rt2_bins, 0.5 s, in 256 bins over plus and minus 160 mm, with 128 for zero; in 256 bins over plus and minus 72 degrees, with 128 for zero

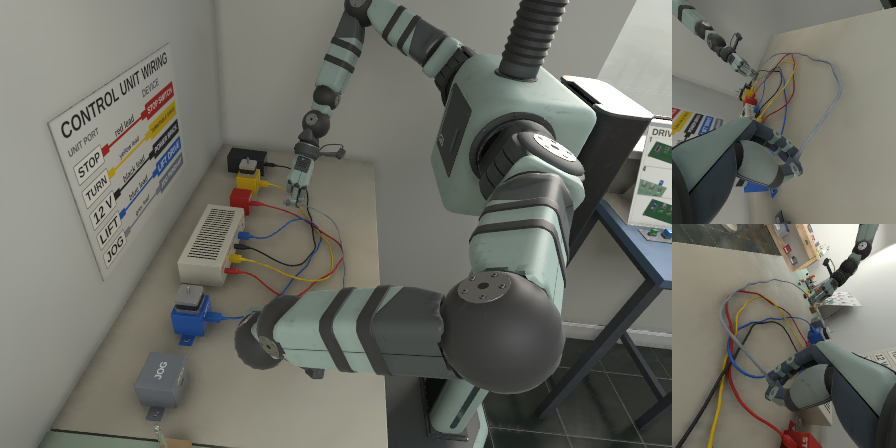R 417 -150 68, 18 2 -98, 8 100 4, 8, tips 12 25 105, 21 44 106, 6 49 106, -9 36 47. L 426 284 63, 20 -3 -98, -5 100 -4, 9, tips 12 -26 105, 20 -45 106, 5 -49 106, -8 -37 46. Base. Camera 341 686 660, -3 -79 -61, -99 -5 11

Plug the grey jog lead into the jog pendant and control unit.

0 128 129 127 128 128 129 255 128 128 128 128 128 128 128 128 128 128 128 128 128 129 127 128 128 127 255 128 129 128 128 128 128 128 128 128 128 128 128 128 128 128
